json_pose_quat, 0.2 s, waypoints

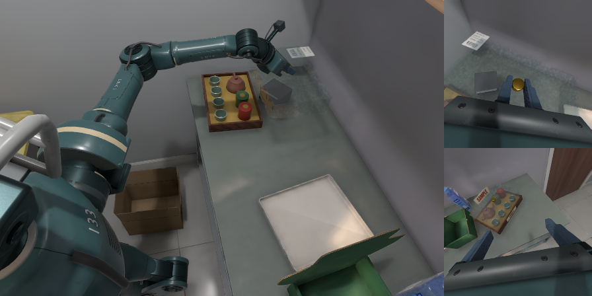R 456 -351 934, 77 2 -63, 3 -100 1, 110. L 509 668 912, 70 37 -61, 47 -88 0, 23. Base. Camera 333 -112 1479, -2 61 -79, 100 7 2
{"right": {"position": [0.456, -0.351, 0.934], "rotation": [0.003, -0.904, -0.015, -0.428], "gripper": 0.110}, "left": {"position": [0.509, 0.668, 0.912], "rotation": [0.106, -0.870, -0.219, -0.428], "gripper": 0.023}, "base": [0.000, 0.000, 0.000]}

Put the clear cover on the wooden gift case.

{"right": {"position": [0.455, -0.351, 0.934]}, "left": {"position": [0.460, 0.691, 0.921], "rotation": [0.105, -0.871, -0.210, -0.430], "gripper": 0.000}}
